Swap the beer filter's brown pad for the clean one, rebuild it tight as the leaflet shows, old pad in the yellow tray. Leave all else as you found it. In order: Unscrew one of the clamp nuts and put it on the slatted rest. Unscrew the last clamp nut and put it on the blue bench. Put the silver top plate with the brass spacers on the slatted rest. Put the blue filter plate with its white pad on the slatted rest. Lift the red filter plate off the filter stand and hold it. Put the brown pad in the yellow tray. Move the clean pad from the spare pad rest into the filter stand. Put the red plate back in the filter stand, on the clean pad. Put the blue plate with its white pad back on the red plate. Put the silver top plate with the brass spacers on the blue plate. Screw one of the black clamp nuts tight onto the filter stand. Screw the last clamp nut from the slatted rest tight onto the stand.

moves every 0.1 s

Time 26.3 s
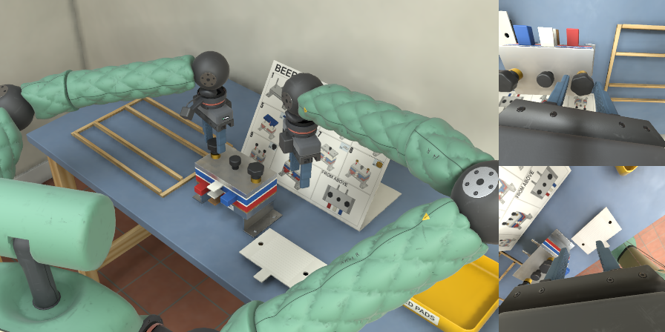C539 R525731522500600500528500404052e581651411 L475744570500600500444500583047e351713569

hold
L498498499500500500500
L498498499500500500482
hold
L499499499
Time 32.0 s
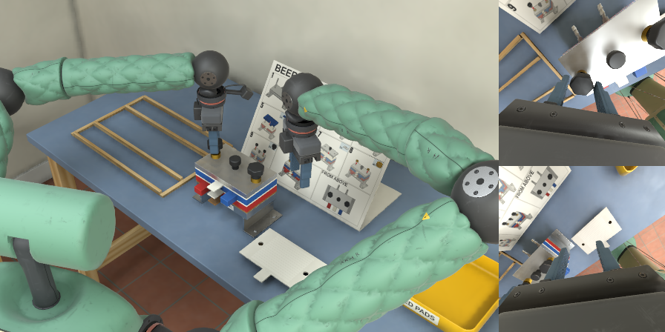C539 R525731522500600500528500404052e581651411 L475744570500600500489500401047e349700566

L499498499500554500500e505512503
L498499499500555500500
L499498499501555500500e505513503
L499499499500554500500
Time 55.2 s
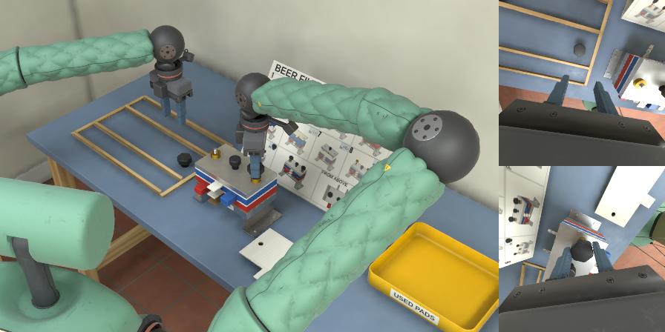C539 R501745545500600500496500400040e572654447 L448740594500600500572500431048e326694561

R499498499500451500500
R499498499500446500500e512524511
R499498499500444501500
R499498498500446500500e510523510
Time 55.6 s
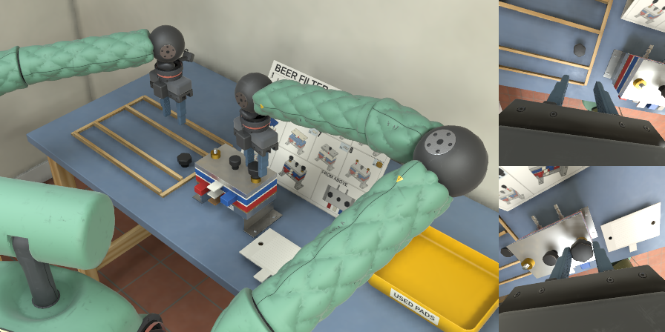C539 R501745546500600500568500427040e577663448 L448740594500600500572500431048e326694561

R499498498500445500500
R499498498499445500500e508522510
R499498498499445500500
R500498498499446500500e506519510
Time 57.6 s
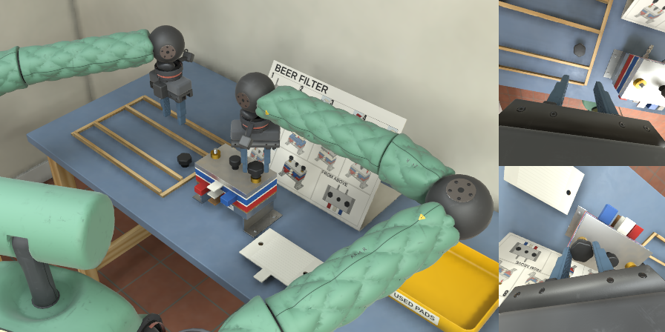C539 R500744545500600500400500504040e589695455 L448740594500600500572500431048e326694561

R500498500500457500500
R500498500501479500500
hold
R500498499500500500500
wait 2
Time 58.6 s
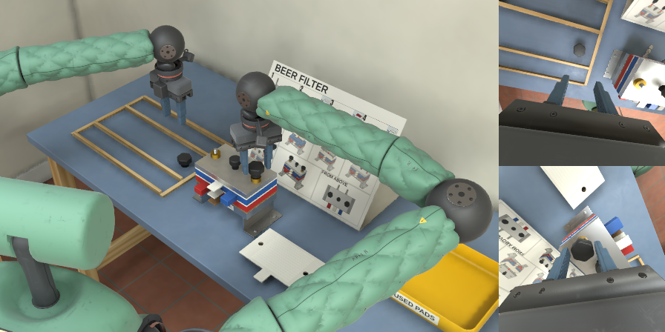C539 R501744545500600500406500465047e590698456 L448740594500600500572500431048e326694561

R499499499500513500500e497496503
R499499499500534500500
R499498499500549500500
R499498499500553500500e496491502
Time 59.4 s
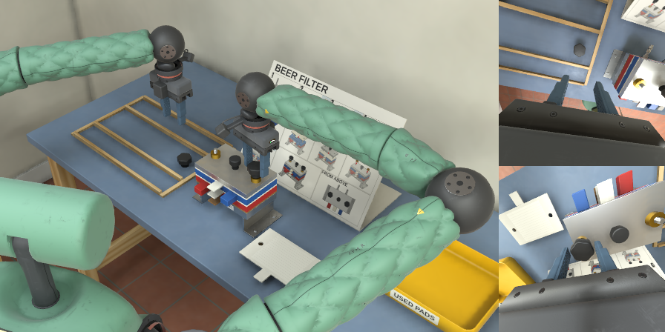C539 R501744545500600500444500583047e588690454 L448740594500600500572500431048e326694561

R499498499500554500500
R499498499501554500500e495489501
R499499499500554500500
R499498499500554500500e494488502
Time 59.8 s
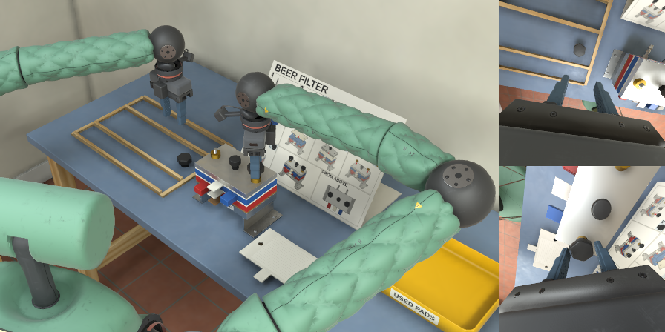C539 R501744545500600500521500598047e587684453 L448740594500600500572500431048e326694561

R499499499500555500500
R499498499500554499500e493488503
R499498499500555500500
R500498499500554500500e493487501
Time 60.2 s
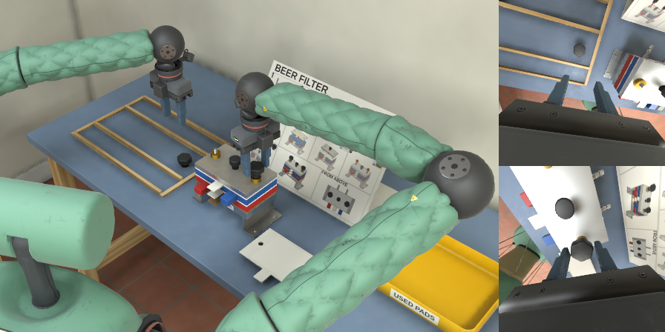C539 R501744545500600500579500561047e584678451 L448740594500600500572500431048e326694561

R500499499500555500500
R499498500500555499500e491484502
R499498499500555500500
R499498499501555500500e490485502
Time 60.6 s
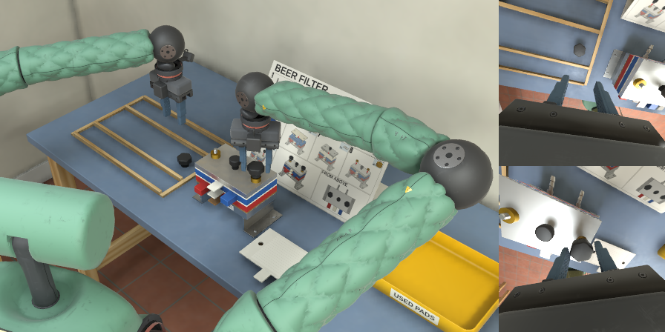C539 R501744545500600500597500476047e582671450 L448740594500600500572500431048e326694561

R500499499500555500500
R499498499500556500500e488483503
R499498499500554500500
R499498499500554499500e486481503
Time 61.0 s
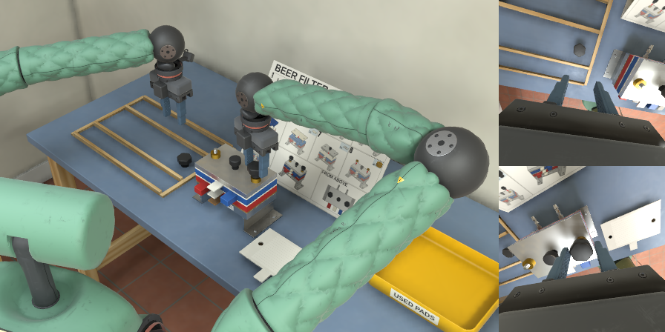C539 R501744545500600500558500419047e578663448 L448740594500600500572500431048e326694561

R500499499500555500500
R499498499500554500500e484481503
R499498499500543500500
R499498500500521500500
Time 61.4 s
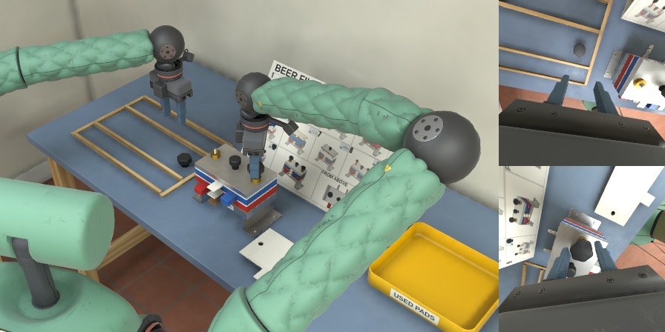C539 R501744545500600500487500401047e572654446 L448740594500600500572500431048e326694561

R500499499
hold
hold
hold
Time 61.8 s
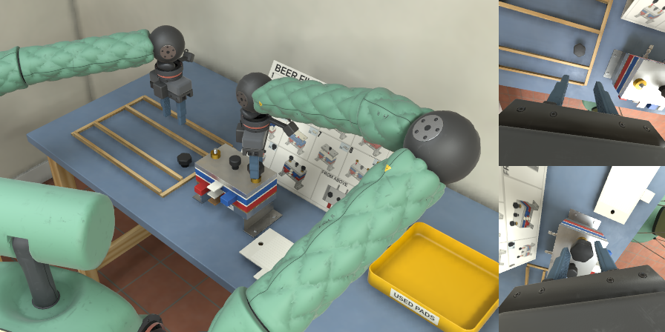C539 R501744545500600500483500401047e572654446 L448740594500600500572500431048e326694561

R499498499500500499482
hold
R499498499500500500500
hold
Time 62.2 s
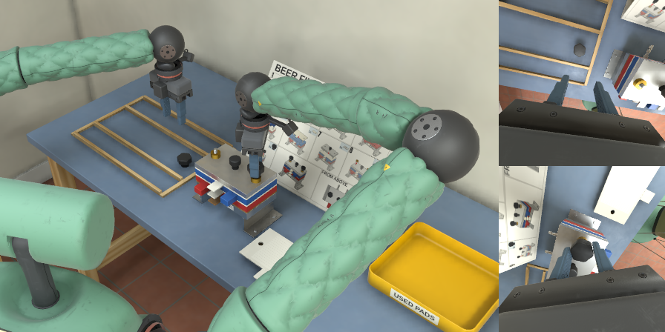C539 R501744545500600500483500402040e572654446 L448740594500600500572500431048e326694561

R499499499500496500500
R499499499500478500500
R499499499500458500500
R499499499500448500500e512524511
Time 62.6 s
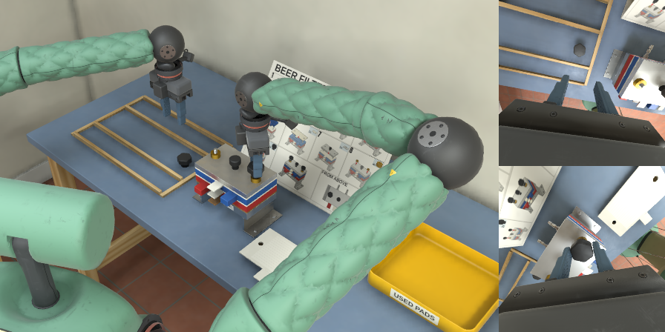C539 R501744546500600500513500401040e574658447 L448740594500600500572500431048e326694561

R499499499500444500500
R499499498500445500500e510523511
R499499498500445500500
R499499498499445500500e508522511
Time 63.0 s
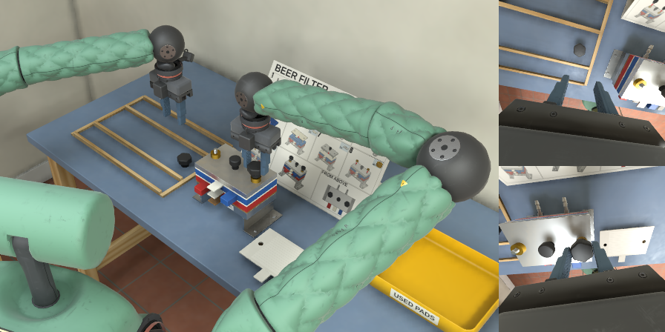C539 R501744546500600500586500450040e579666449 L448740594500600500572500431048e326694561

R499499498499444500500
R500499498500445500500e507522510
R500499498500445500500
R500499498499445500500e505519510
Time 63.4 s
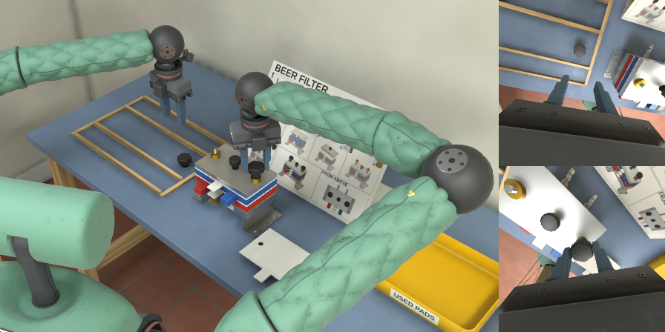C539 R500744546500600500596500528040e583674450 L448740594500600500572500431048e326694561

R500499498499446500500
R500499498500445500500e504518509
R501499498500445500500
R501499498500446499500e503517509
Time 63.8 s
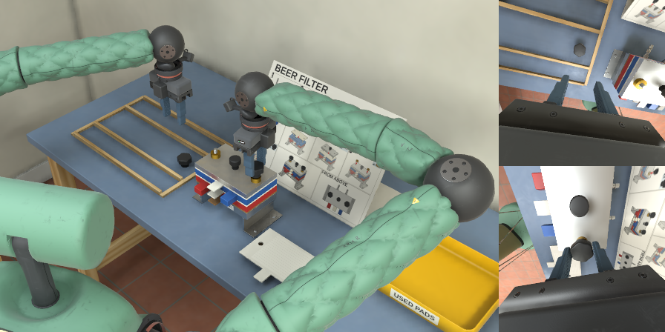C539 R500744546500600500547500588040e585680452 L448740594500600500572500431048e326694561

R501499498500444500500
R501499498500444500500e503517508
R501499499500445499500
R501499499500446499500e502515508
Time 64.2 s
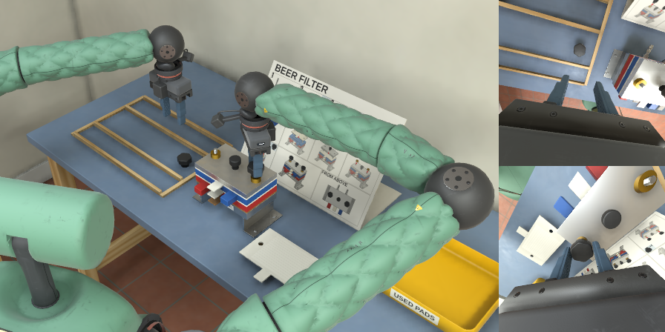C539 R500744545500600500468500595040e587686453 L448740594500600500572500431048e326694561

R501499499500445500500
R501499499500445500500e501515508
R501499499500445500500
R501499499500446500500e501514507
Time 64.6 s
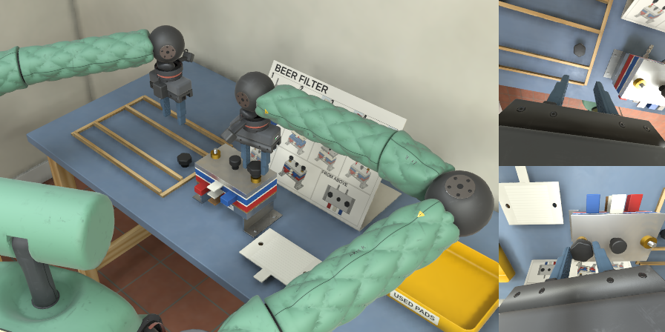C539 R500744545500600500410500543040e588692455 L448740594500600500572500431048e326694561

R501499499500444500500
R501499500500445500500e501514507
R500499500500449500500
R500499500500468500500
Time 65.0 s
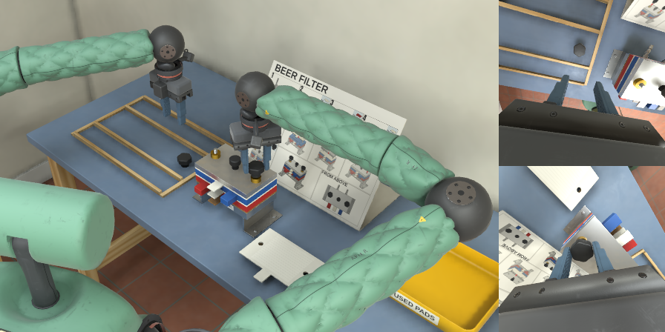C539 R501744545500600500405500470040e589697456 L448740594500600500572500431048e326694561

hold
R500499499500498500500
hold
R500499499500500500510
R500499500500500500507
hold
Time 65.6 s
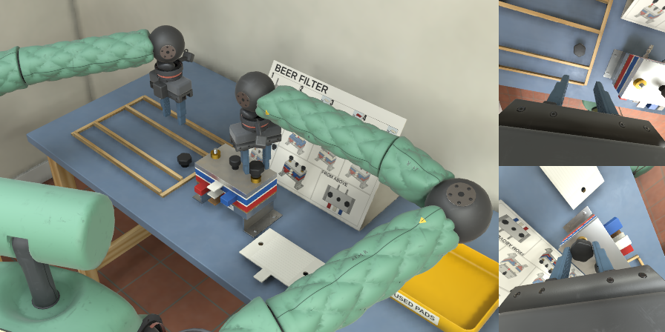C539 R501744545500600500406500465040e589698456 L448740594500600500572500431048e326694561

hold
hold
hold
R499499499500504500500
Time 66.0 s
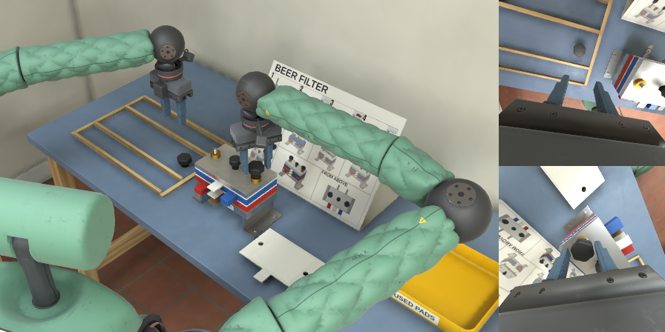C539 R501744546500600500406500466047e589698456 L448740594500600500572500431048e326694561

R499498498500523500500e498496502
R499498498500543500500 L499498499
R499497499501552500500e496490501
R499498500501555500500
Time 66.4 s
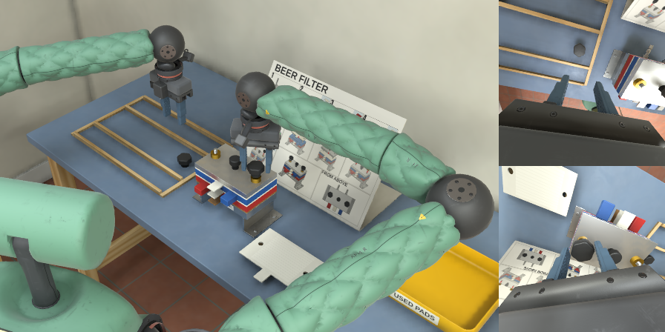C539 R501744545500600500404500527047e589694455 L448740594500600500572500431048e326694561

R499498499500554500500e496491502
R499499499500554500500
R499498499500554500500e495490502
R499499499500555500500
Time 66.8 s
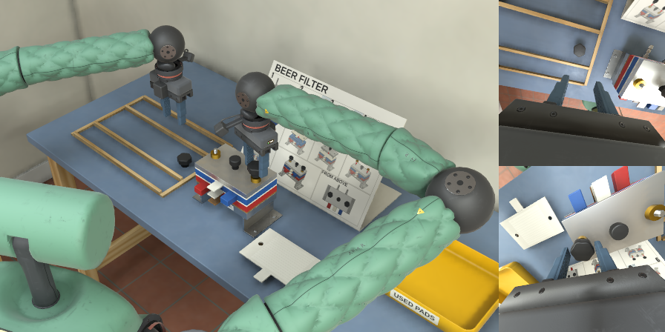C539 R501744545500600500452500588047e588689454 L448740594500600500572500431048e326694561

R499498499500556500500e495489502
R499498499500555500500
R499498499500555500500e494488502
R499499500500554500500
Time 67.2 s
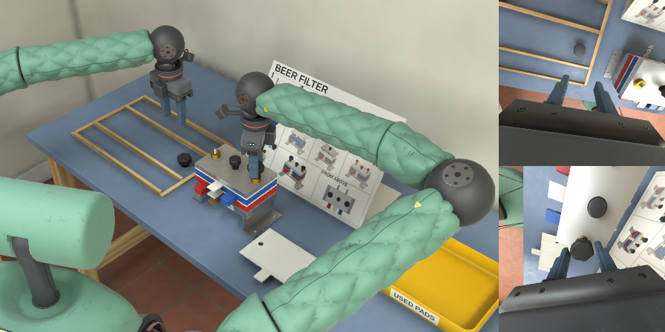C539 R501744545500600500531500595047e586683453 L448740594500600500572500431048e326694561

R500498500501555500500e494488501
R500498499500554500500
R499498498500554500500e493487502
R499499499500555500500
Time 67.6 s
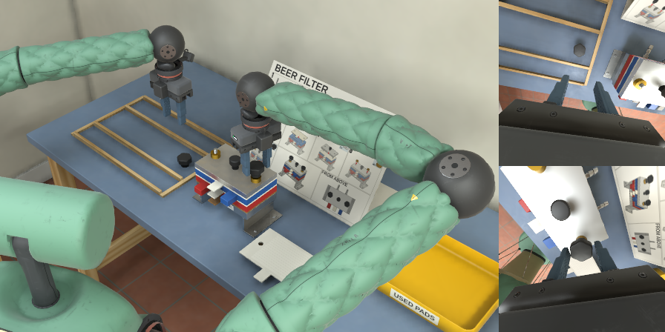C539 R501744545500600500589500545047e584677451 L448740594500600500572500431048e326694561

R499498499500555499500e491486503
R499498499500556500500
R499498499500555500500e490484502
R500499499500554500500
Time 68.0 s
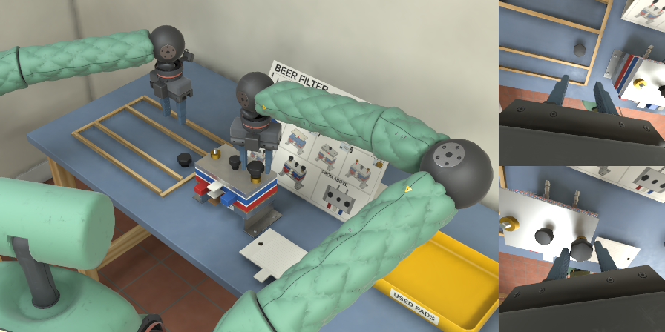C539 R501744545500600500594500465047e581670449 L448740594500600500572500431048e326694561

R499498499500554499500
R499499499500554499500e488484503
R499498500500555500500
R499498499500555500500e486481502
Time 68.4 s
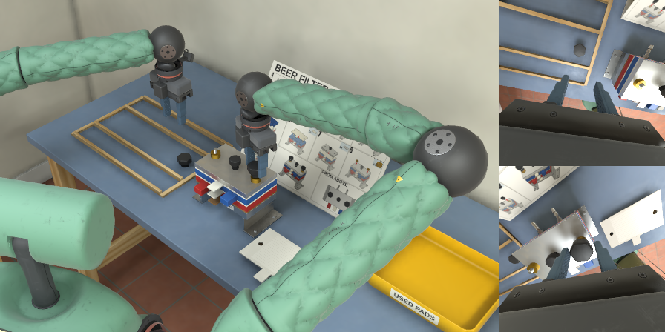C539 R501744545500600500549500413047e577662448 L448740594500600500572500431048e326694561

R500498499500554500500
R499498499500551500500
R500498499500533500500
hold
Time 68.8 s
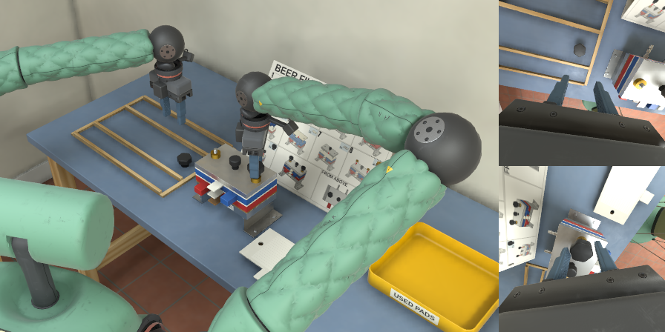C539 R501744545500600500483500402047e573655446 L448740594500600500572500431048e326694561

hold
hold
R499499499500500499482
hold
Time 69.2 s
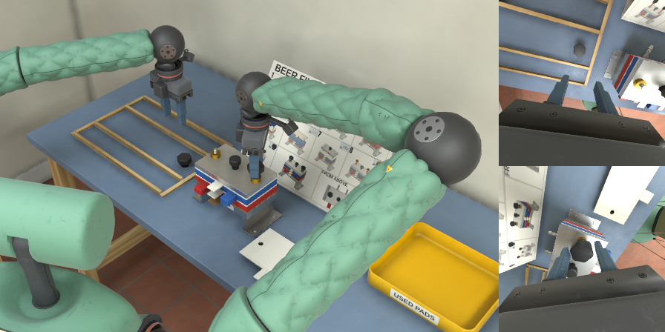C539 R501744545500600500483500402040e573655446 L448740594500600500572500431048e326694561

hold
hold
R499498499500488500500e501506507
R499498499500465500500
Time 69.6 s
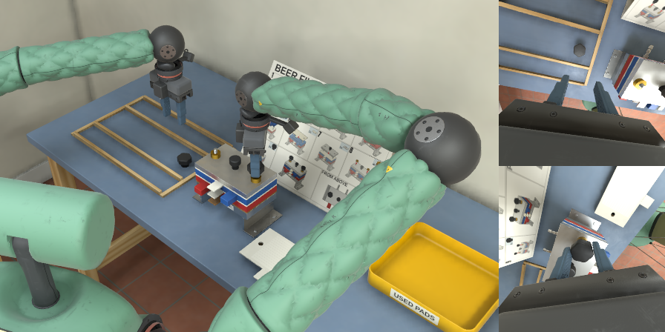C539 R501744545500600500496500400040e573655446 L448740594500600500572500431048e326694561

R499498499500449500500e512523510
R499498499500444501500
R499498498500443501500e512525510
R499498498500444500500
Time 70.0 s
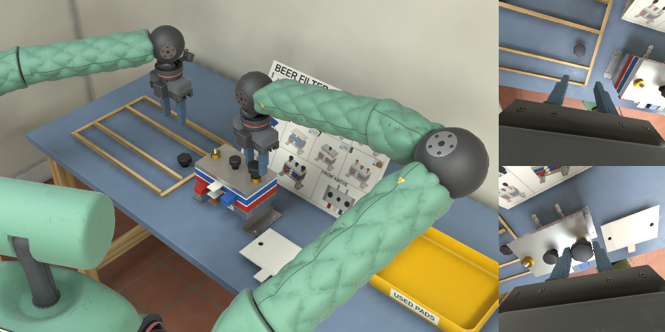C539 R501744546500600500570500428040e578664448 L448740594500600500572500431048e326694561

R499498498500443500500e509523510
R499497498500443501500
R499497498500443500500e507522510
R500497497500444500500
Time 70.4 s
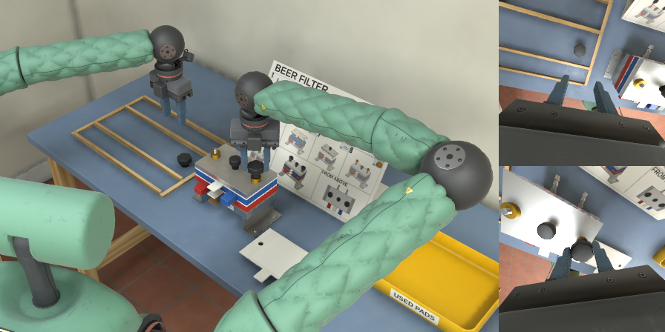C539 R500744546500600501600500504040e582672450 L448740594500600500572500431048e326694561

R500497497499443500500e506520509
R500497497499444500500
R500497497499444500500e504518510
R501497498499444500500
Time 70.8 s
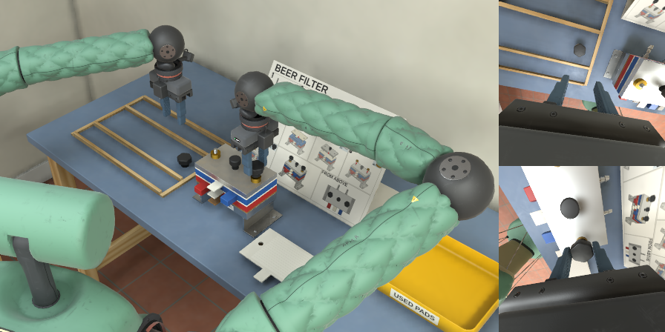C539 R500744546500600500564500577040e585679451 L448740594500600500572500431048e326694561

R501497498499443500500e503516509
R501497498500444500500
R502496498500445500500
R502496498500444499500e502517509
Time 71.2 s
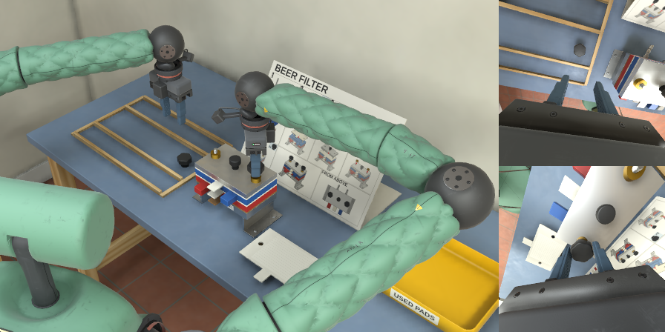C539 R500744545499600500487500599040e587686453 L448740594500600500572500431048e326694561

R502496499500444499500e501513508
R501496499500443499500e501513508
R501496499500444499500e500513509
R501496500500444499500e502516508
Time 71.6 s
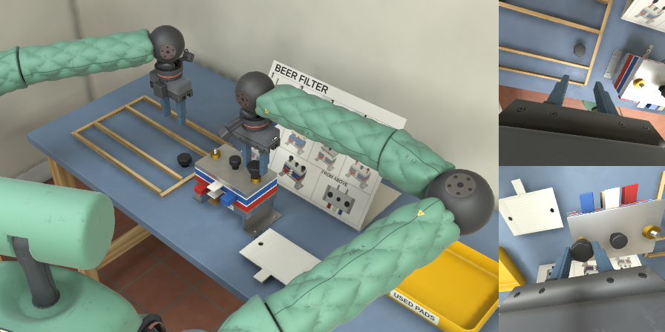C539 R500744545500600500418500557040e588691454 L448740594500600500572500431048e326694561

R501496500500443499500e501515508
R501496500500443500500e500514508
R501496500501457500500e500510506
R500497500501478499500
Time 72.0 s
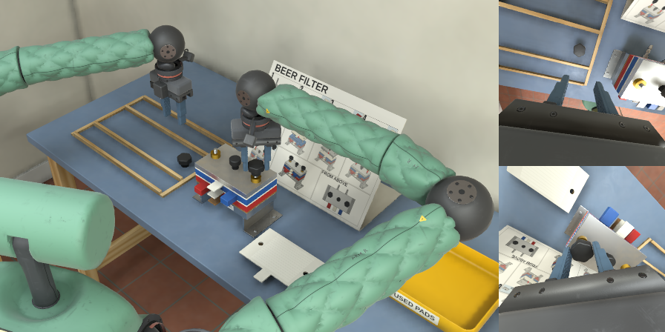C539 R501743545499600500400499491040e589695455 L448740594500600500572500431048e326694561

hold
hold
R500498500500500500500
hold
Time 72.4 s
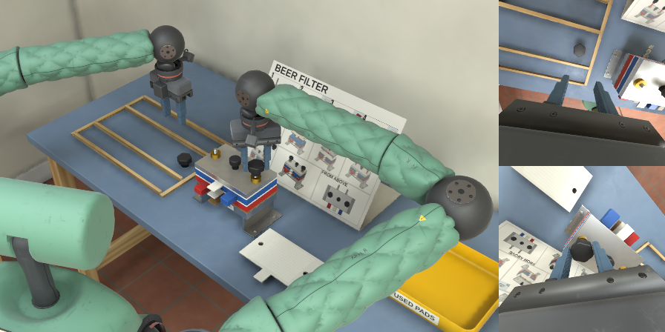C539 R501743545500600500401500488040e589695456 L448740594500600500572500431048e326694561

hold
R500491499
R501485499 L500498498
R505483496500501500500 L505498494
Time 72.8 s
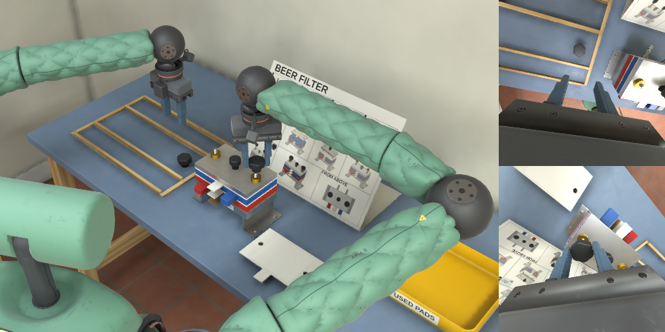C539 R501740545500600500401500489040e589695455 L449740594500600500572500431048e326694561

R510487492500503500500 L512497487
R515497490500508500500 L524496477e524495504
R517510489500514500500 L533495469
R523521486500518500500 L539494464
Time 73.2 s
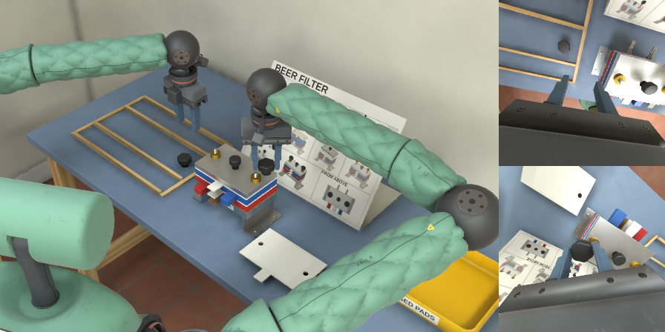C539 R508741541500600500400500504040e592696450 L460739583500600500572500431048e334691562

R528528483500519500500e515516476 L538495465e538495505
R531531481500519500500e515517473 L538495464e539494503
R530531481500519500500e515519472 L538494463e540495502
R530531481500519500500e514521473 L538494463e541495501
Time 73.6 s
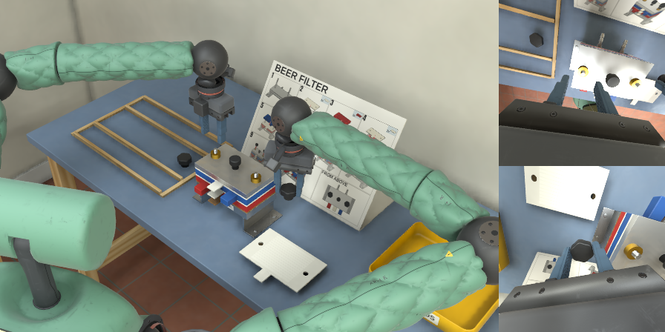C539 R521755534500600500405500532040e599702436 L477737568500600500572500431048e348687562

R530531481500519499500e513519472 L536496466
R529529482500518499500 L527507473
R526528484500518500500 L518519481
R520522487500516500500 L508525491
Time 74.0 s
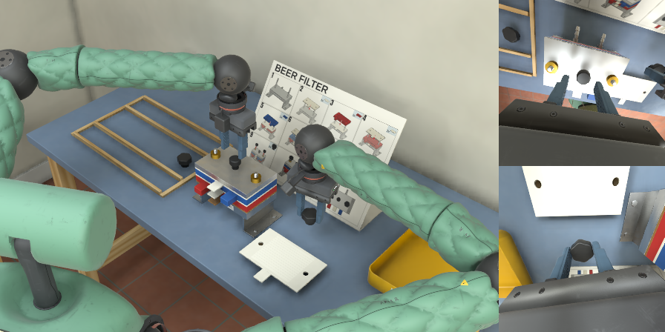C539 R534768526500600500417500556040e604710424 L488742558500600500572500431048e361686563

R514517491500513499500 L502524497
R509521493500507499500 L498518499
R507527495500502500500 L498510499
R504523496 L499504500
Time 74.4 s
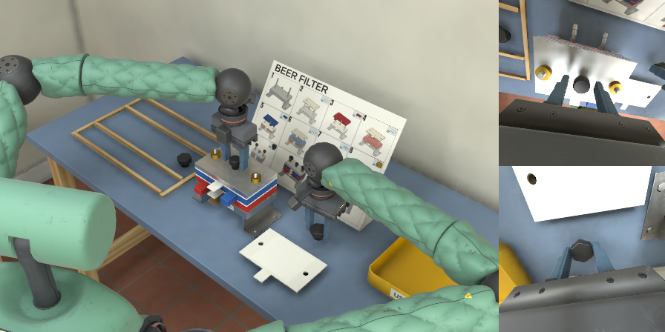C539 R538778524500600500422500563040e606715418 L488749557500600500572500431048e362691564

R501514498e500504503
R498505499
R498500500 L498498499
hold
